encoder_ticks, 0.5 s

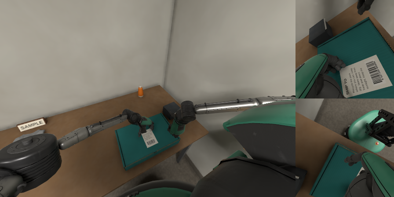R joints 72 90 -104 138 51 -63 -111, 320 -319 193, 76 -14 -63, -62 12 -77, 96, tips 15 -12 123, 24 106 124, 6 106 126, -10 40 66, -21 39 59. L joints 65 -3 -102 60 86 -41 -18, 394 -177 86, -8 11 -99, -17 98 13, 84, tips 15 2 125, 21 -96 126, 3 -97 125, -12 -96 121, -28 -97 106. Torso joints 421. Base. Head -26 41. Camera 77 -37 688, 67 -33 -66, -43 -90 0
2863,3069,860,3613,2625,1335,785,96,15,-12,123,24,106,124,6,106,126,-10,40,66,-21,39,59,2791,2016,882,2730,3022,1587,1849,84,15,2,125,21,-96,126,3,-97,125,-12,-96,121,-28,-97,106,421,0,0,2048,1755,2517

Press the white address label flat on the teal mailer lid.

2864,3068,860,3613,2626,1334,784,96,15,-12,123,24,106,124,6,107,125,-10,40,66,-21,39,59,2795,2042,881,2756,3015,1582,1856,84,15,3,125,21,-96,126,3,-95,126,-12,-96,121,-28,-97,107,421,0,0,2048,1755,2517
